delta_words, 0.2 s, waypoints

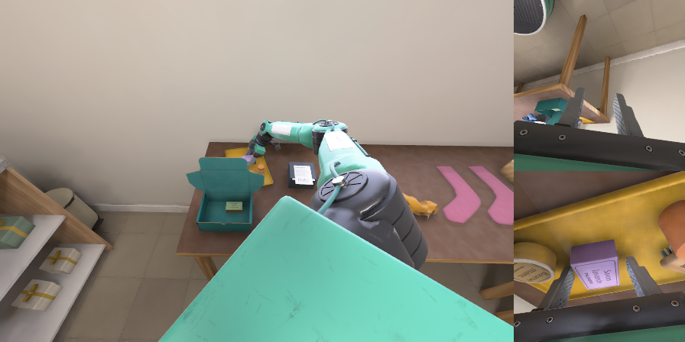R -42 716 767, -50 86 -7, 14 0 -99, 72. L -692 511 46, 34 82 46, -80 0 61, 40. Base. Head -52 46. Camera 740, 0 73 69, 100 0 0

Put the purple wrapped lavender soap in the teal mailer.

R right 0 close 26 L right 0 B500500500
